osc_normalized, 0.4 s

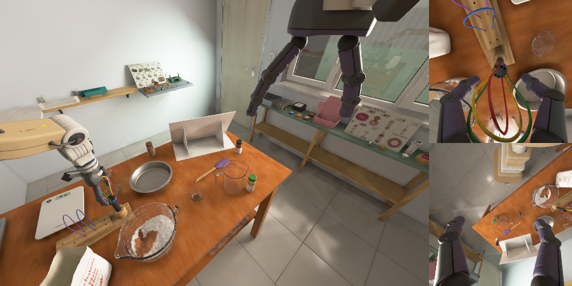R 334 -124 614, 0 0 -100, 0 100 0, 126, tips 0 -74 146, 0 74 147. L 464 440 179, 0 -1 -100, 92 40 0, 77, tips 0 47 146, 0 -47 146. Base. Head 1 38. Camera 101 4 724, 79 2 -62, 3 -100 0

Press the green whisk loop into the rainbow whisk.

[0.004, 0.004, 0.000, 0.000, 0.000, 0.000, -1.00, 0.000, 0.000, 0.000, 0.000, 0.000, 0.000, -0.008, 0.007, 0.306, -0.003, 0.002, 0.055, -0.13, 0.000, -0.014, 0.000, 0.000, 0.022, 0.000, 0.000, 0.000, 0.000, 0.000, 0.000]
